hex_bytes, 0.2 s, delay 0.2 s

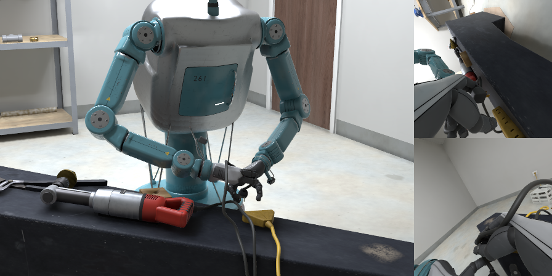R 143 603 1713, 78 33 53, 57 -2 -82, 2, tips 15 36 125, 22 51 125, 5 54 127. L 128 670 1705, 8 41 -91, 100 0 9, 48, tips 15 -16 124, 21 -79 126, 4 -79 125. Camera 1101, 0 27 96, 100 0 0

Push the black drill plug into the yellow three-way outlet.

800800800800800800FFF8008008008008008008008008008047FB7BB8008008007E1800800800800800800800800800
